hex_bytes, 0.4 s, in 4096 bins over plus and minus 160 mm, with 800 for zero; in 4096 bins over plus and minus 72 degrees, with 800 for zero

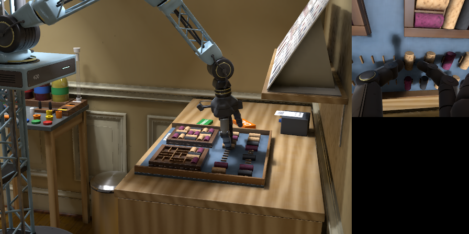R 205 571 1701, 16 99 5, 23 -9 97, 28, tips 0 -27 176, 30 125 157, 0 24 178, -30 124 157. Camera 616, 0 27 96, 100 -1 0

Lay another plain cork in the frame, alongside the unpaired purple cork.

80D7F7857800800800DE28008408018008008008007C1801800800800
